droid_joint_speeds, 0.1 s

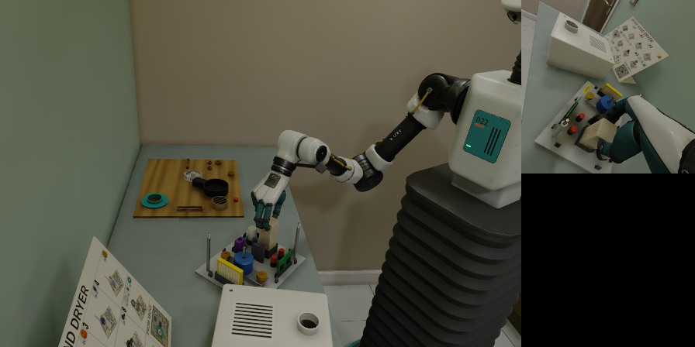R joints 12 23 114 34 -87 -10, 475 -279 115, 0 0 -100, 92 39 0, 32, tips 14 23 124, 23 70 125, 6 71 125, -10 43 56, -22 42 50. Torso joints 433. Base. Camera 1013 452 761, -49 -73 -48, -85 52 8

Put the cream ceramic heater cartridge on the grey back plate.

[-0.03, -0.01, -0.03, -0.01, 0.05, -0.03, 0.82, 0.000, 0.000, 0.000, 0.000, 0.000, 0.000, 0.000, 0.000, 0.000, 0.000, 0.000, 0.000, 0.000, 0.000, 0.000, 0.000, 0.000, 0.000, 0.00]
